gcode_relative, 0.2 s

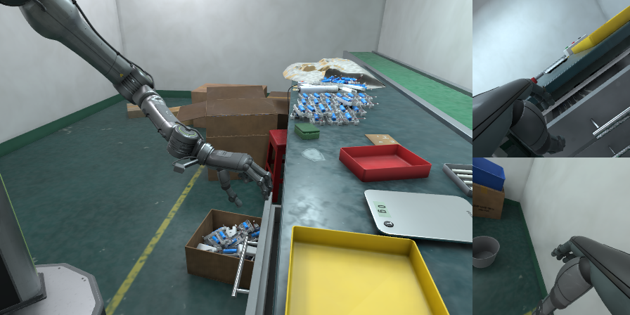R 728 -265 913, 0 0 -100, 100 0 0, 114, tips 18 -13 147, 25 124 148, 5 125 149, -15 125 145, -33 123 122. L 398 686 695, 36 30 -88, -68 -56 -47, 69, tips 18 -13 148, 28 -99 149, 8 -99 149, -12 -48 79, -25 -46 71. Camera 969 246 1143, -75 51 -41, 57 82 -1

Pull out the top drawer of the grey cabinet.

T2 G91 G1 X1.5 Y2.0 Z-3.8 A0.0 B0.0 C0.0 S68.4
